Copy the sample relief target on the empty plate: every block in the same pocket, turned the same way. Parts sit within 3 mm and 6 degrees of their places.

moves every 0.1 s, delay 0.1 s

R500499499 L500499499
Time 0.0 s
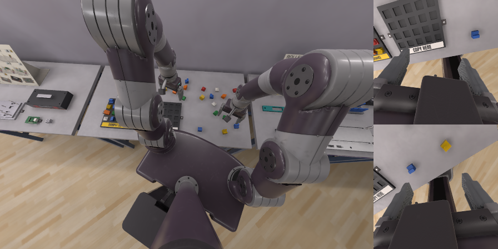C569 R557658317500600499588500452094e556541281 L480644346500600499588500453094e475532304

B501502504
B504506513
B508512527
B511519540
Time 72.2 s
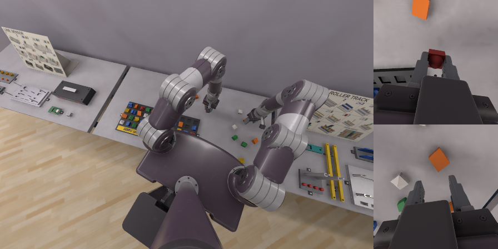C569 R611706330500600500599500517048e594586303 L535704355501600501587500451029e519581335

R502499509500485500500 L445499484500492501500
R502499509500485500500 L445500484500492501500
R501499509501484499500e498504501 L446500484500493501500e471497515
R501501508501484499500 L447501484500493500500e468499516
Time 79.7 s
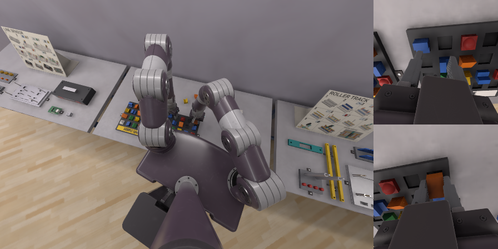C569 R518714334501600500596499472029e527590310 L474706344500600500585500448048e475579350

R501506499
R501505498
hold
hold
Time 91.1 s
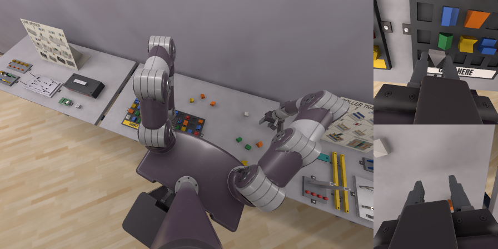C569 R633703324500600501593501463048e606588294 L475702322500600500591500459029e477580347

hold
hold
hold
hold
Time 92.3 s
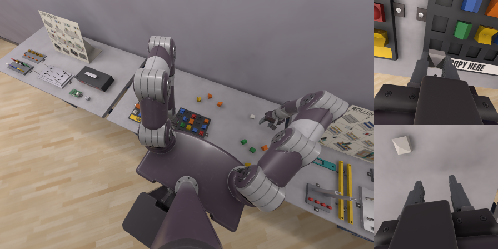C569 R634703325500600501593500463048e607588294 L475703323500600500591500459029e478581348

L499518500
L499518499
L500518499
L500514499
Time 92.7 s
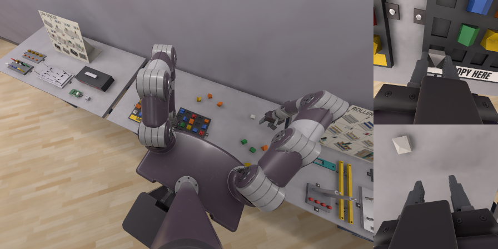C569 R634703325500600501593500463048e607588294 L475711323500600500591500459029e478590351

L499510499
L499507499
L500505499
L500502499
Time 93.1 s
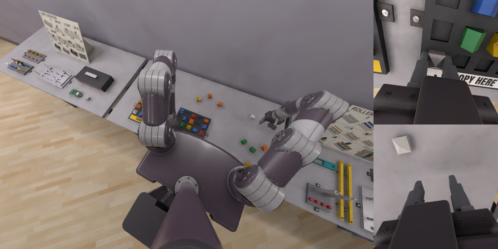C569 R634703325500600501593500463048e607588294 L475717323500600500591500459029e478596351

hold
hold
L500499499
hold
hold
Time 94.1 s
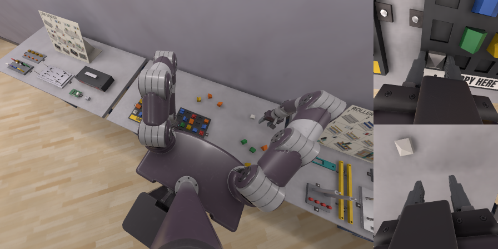C569 R634703327500600501593500463048e606589295 L475717323500600500591500459037e478596352

R493505518 L499495500
R494505518 L500492499
R494504518 L500490499
R494504517500500500500 L500487499
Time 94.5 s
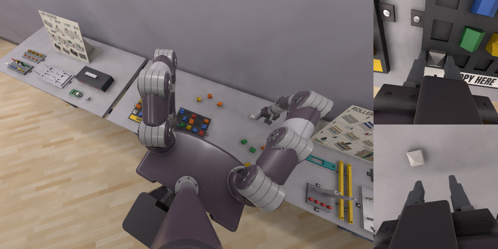C569 R631706334500600500593500463048e604594298 L475715323500600500591500459037e478594351

R494503518 L499482499
R494503518 L500480500500499500500
R494503517 L502485507500495500500
R494504516 L506492517500490500511
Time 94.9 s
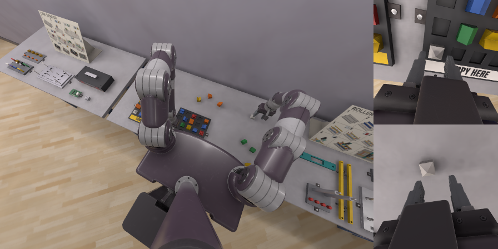C569 R629708342500600500593500463048e601600302 L475708324500600500592500460037e478587350

R496504512 L511496532500486500500
R497504508 L515497543500483500500
R498503503 L517498549500481499500
L518499550500481499500
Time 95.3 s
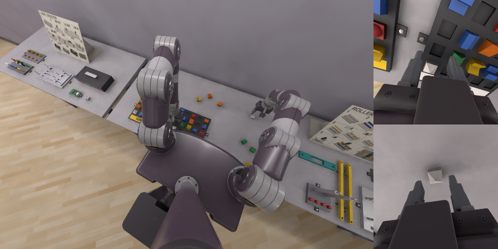C569 R627710347500600500593500463048e599605303 L480706338500600500598500481048e482581349

L517499550500481500500
L517498549501481500500
L517498550501481499500
L517499550501481499500
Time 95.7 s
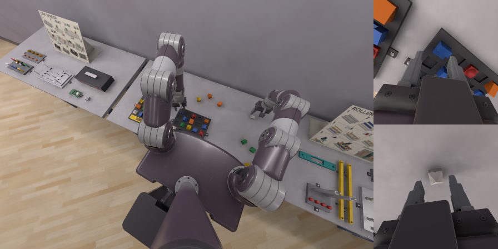C569 R627710347500600500593500463048e599605304 L487706359500600500600500509048e486580351

L516499549500482500500
L515498545501482500500
L512498533501485500500
L508499520501489500500
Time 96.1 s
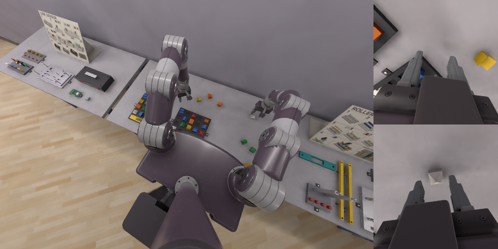C569 R627710347500600500593500463048e599605303 L494706379500600500594501535048e489583353

L503499509501494500500
hold
hold
L500500498500500499500
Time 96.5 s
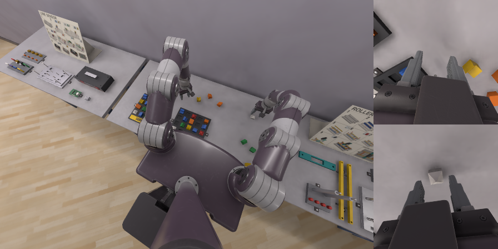C569 R627710347500600500593500463048e599605303 L495706383499600500591501542048e490585354

hold
hold
R499506497
R499514496
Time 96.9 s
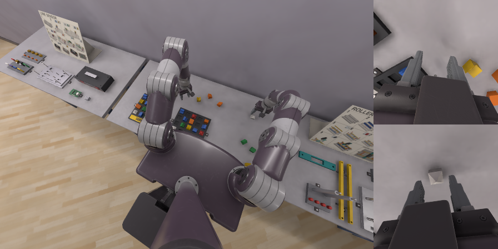C569 R627710347500600500593500463048e599605303 L495707383500600500591500542048e489586354

R499518496
R499517498
R499513498
R499508499500501500469
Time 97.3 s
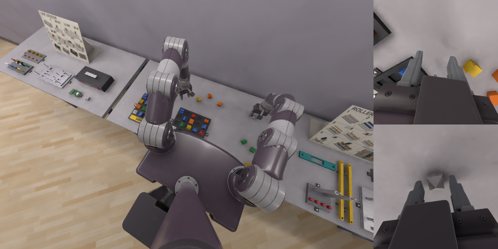C569 R627718346500600500593500463048e599612303 L495707383500600500591500542048e489585354

R500503499
R500501499
hold
hold
hold
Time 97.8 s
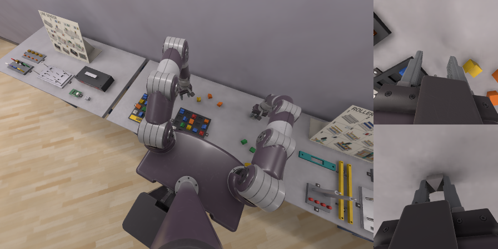C569 R627719346500600500593500462029e599615303 L495707383500600500591500542048e489586355

hold
R500488499 L501499498500498500500
R498476498 L504499497500495500500
R491469498 L507498495500493500500
R481471496 L509498494500492500500
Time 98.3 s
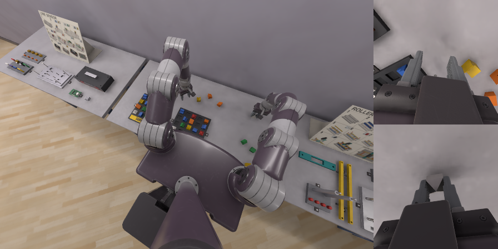C569 R627715346500600500593500462029e599609303 L496707383500600500589500545048e490585354

R467476493 L510499493500491500500
R455482492 L511499493500491500500
R448489491 L511499493501492500500
R446495490499501501500 L510499494501492500500
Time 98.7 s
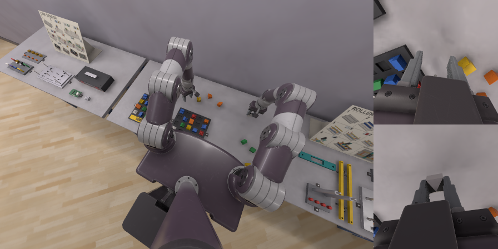C569 R612705344501600500593500462029e593593305 L501706380500600500582500557048e493585353

R446498490 L507499495500493500500
R446499491500501501500 L505499497500495500500
R446499491 L502499498500497499500
R447499491
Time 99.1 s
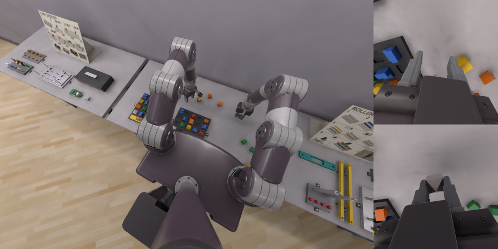C569 R590704340500600500592500461029e580585309 L504706379499600500576500564048e496585352

R446499491 L500499499500500500500
R446500491500501501500 L500499499
R447500490
R447499491
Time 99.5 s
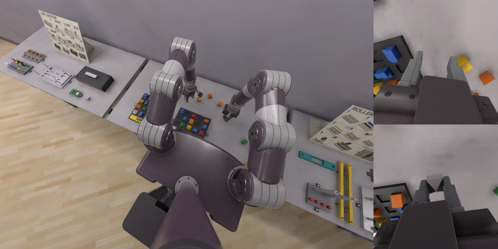C569 R568704337500600500592500460029e566582311 L504706379500600500576500565048e496585352

R447499490500501501500
R446500490
R446500490
R447500491
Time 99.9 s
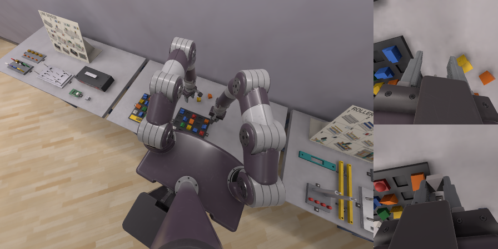C569 R546704334501600500591500459029e550580311 L504706379500600500576500565048e496585352

R448500491500501501500
R451501491
R463502493
R477503495
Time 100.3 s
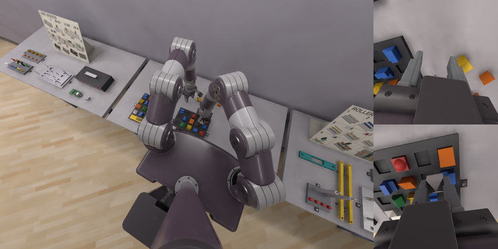C569 R528704331501600500591499458029e534581308 L504706379500600500576500565048e497585352

R489502497
hold
hold
hold
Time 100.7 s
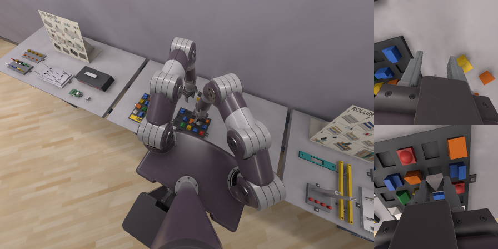C569 R521706330500600500591500458029e529582307 L504706379500600500576500565048e497585352

R500499499
hold
L501499498
hold
L501498498
hold
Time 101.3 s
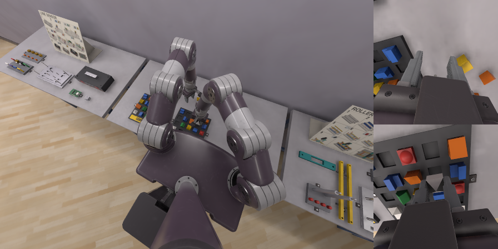C569 R521706330500600500591500458029e529582307 L504706379500600500576500565048e497585352

hold
hold
R500509498500501500500
R499518498
R500521498
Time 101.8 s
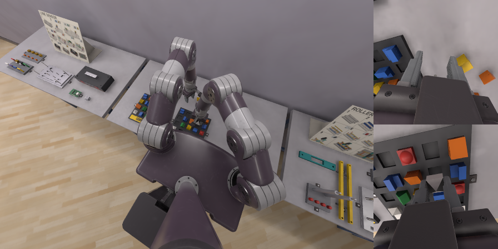C569 R521707330500600500591500458029e529584308 L504706379500600500576500565048e497585352

R500518499
R500514499
R500511499
R501507499
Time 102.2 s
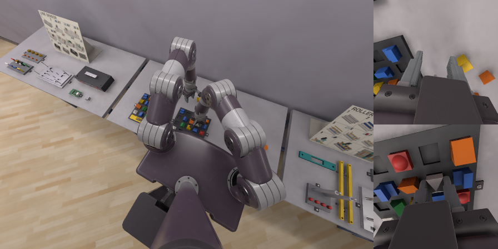C569 R521715330500600500591500458029e528591309 L504706379500600500576500565048e497585352

R501505499
hold
hold
R500501499500500500510
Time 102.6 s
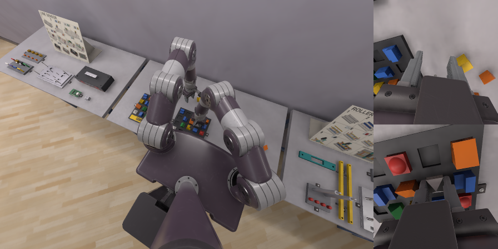C569 R521718330500600500591500458029e528593310 L504706379500600500576500565048e497585352

R500501499500500500508
hold
hold
hold
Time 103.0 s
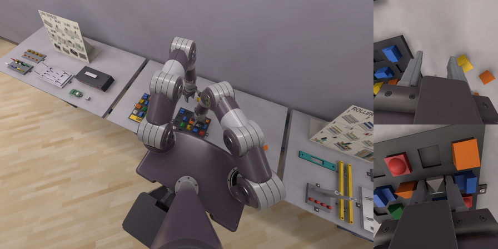C569 R521718330500600500591500458037e528594309 L504706379500600500576500565048e497585352

R500498498
R500497498
R500494499
R501492499
R501489499
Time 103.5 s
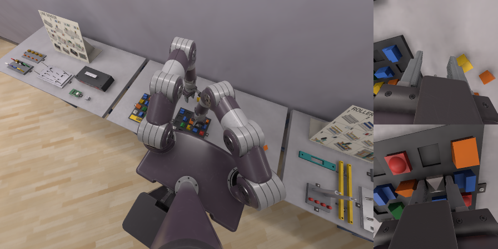C569 R521717330500600500591500458037e528593309 L504706379500600500576500565048e497585352

R500486499
R500482498
R502480498
R509485495500496500500
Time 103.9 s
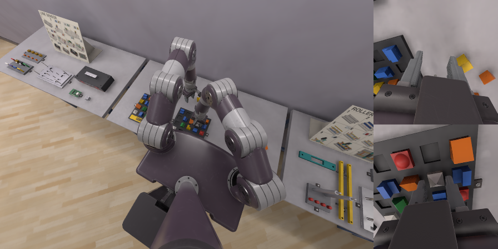C569 R521711330500600500591500458037e529588308 L504706379500600500576500565048e497585352

R518492492500492500511
R532496487500489500500
R544497482500487500500 L502499499
R550498480500486499500 L509499498500499500500
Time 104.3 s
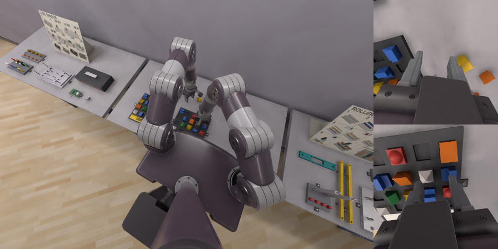C569 R529707327500600500594500467048e534582308 L504706379500600500576500565048e497585352

R551499479500485499500 L518499498500498500500
R551500479500485500500 L532499497500498500500
R551500480500486500500e544498504 L544499496500498500500e515504495
R551499481499486499500e545499500 L550499495500497500500
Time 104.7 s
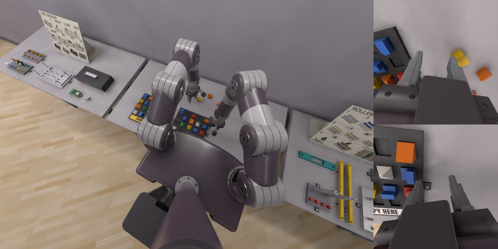C569 R549707319500600501599500488048e550580310 L512706378500600500575500566048e502586351

R552499481499485499500e546499496 L552499496500497500500
R552500479500485499500e548500492 L552499495500497499500
R551499479500485499500e550500489 L551498496501497499500
R551500479500486499500e549501487 L550499495500497499500
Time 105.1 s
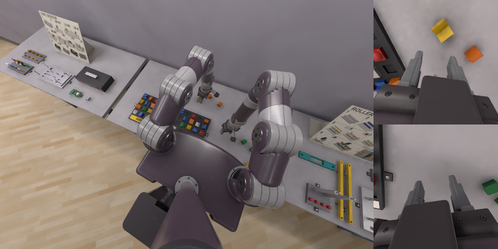C569 R570707311499600500600501509048e569580308 L532707377499600500572501569048e514590346

R551500480500486499500e548501484 L550500496500497499500
R550502480500485498500e546503482 L549502496500497499500
R546503481500486498500 L546503496500497499500
R534505486500488499500 L534505497500497499500
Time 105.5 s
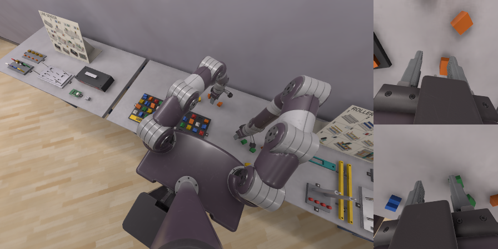C569 R591707302499600500595501530048e590580301 L553707376499600500569501573048e524598340

R521506491500491499500 L520506498
R509504496 L508504499
hold
hold
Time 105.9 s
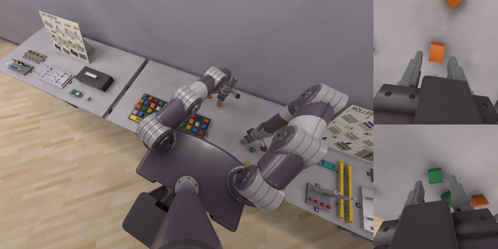C569 R601710298499600500591500542048e599582296 L563709376499600500567501575048e527606338

hold
hold
hold
L499500500
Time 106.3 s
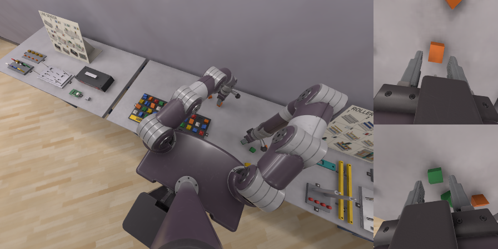C569 R601710298500600500591500542048e599582296 L564709376500600500567500575048e528606338

R499499500 L498500500
hold
R499499500
hold
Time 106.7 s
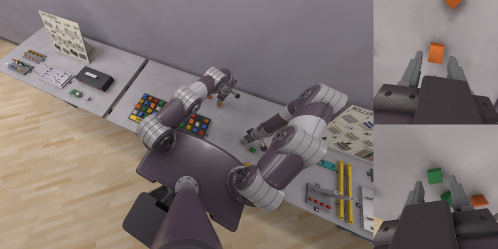C569 R601710298500600500591500542048e599582296 L563710376500600500567500575048e528606338

hold
L500505500
L501512500
L500516499
L499516499
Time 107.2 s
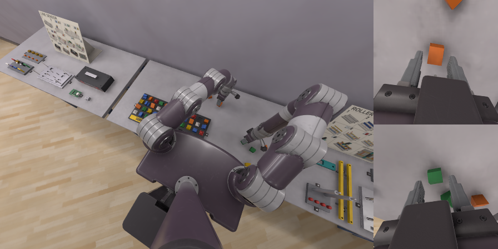C569 R601710298500600500591500542048e599582296 L564712376500600500567500575048e528609338

L499513499
L499508499501500500469
L499503500
L499501499
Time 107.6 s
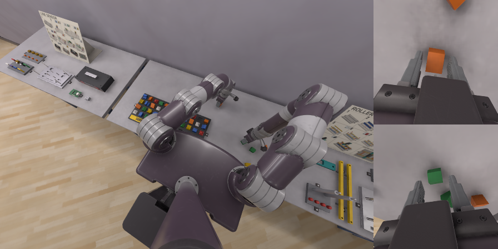C569 R601710298500600500591500542048e599582296 L564718376499600500567500575044e528615337

hold
hold
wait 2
L499488499
L497476499500499499500
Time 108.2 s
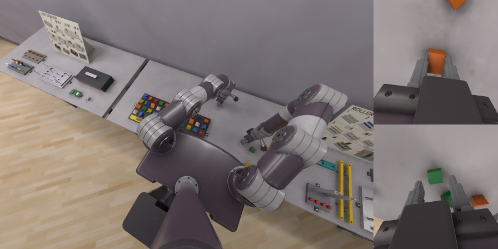C569 R601710298500600500591500542048e599582296 L564718376499600500567500575029e528616337

L491469497500498500500
L481471492499496500500
L466476487499495500500
L453482483499494501500
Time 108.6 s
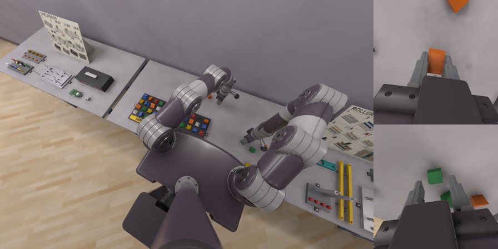C569 R601710298500600500591500542048e599582296 L562709375500600501565499576029e527601338

L447489480500493501500
R499499500 L445494480500493501500
L445498480499493501500
L445499480499493501500
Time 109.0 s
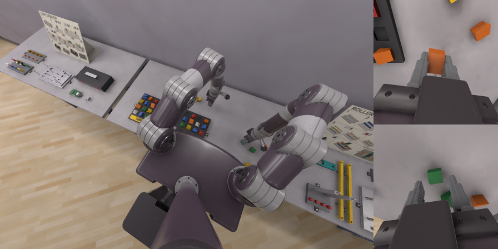C569 R601710298500600500591500542048e599582296 L540703367501600501557499582029e519585339

L445500479500493501500
L445500479500494501500
L446501480500494501500
L450502481499493500500
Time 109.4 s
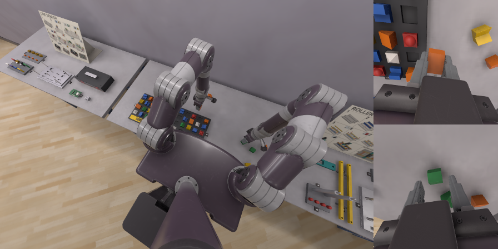C569 R601710298500600500591500542048e599582296 L521703360500600501550499587029e509578342

L463503485499494500500
L476503491500496500500
L489502496500498500500
hold
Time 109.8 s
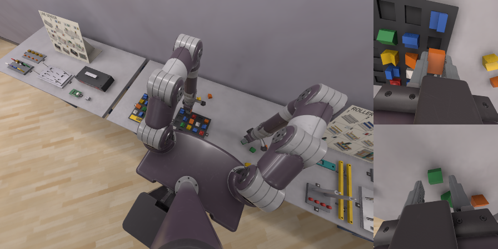C569 R601710298500600500591500542048e600582296 L503704353500600500542500591029e500578345

hold
L499499499
R499500499 L499500499
R500506497 L498507499
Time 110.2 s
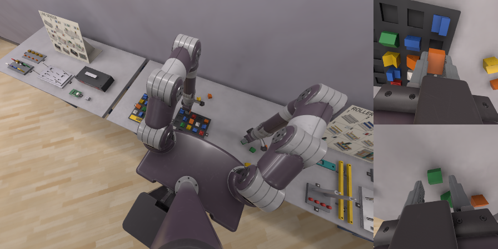C569 R601710298500600500591500542048e599582296 L502705353500600500541500591029e499578345

R500514496 L498515499
R500518496 L499519499
R500517498 L499519499
R500512499 L499515499
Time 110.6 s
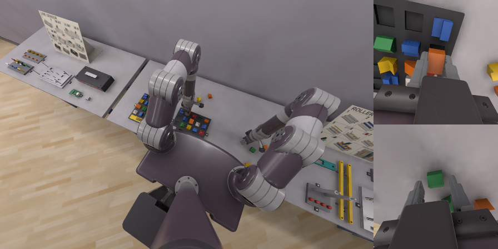C569 R601716297500600500591500542048e601587297 L501711352500600500541500591029e500583347

R499508499500499500469 L499510499
R499504499 L499507499
L499505499
L500502499
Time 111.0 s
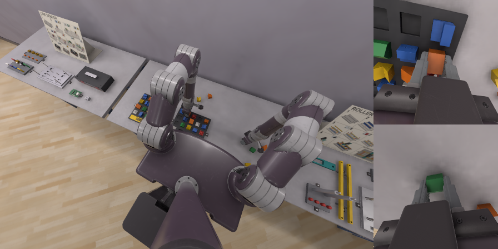C569 R601719297500600500590500543029e602591297 L501716352500600500541500591029e500589348

hold
hold
hold
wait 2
R499493499 L499500499500500500510
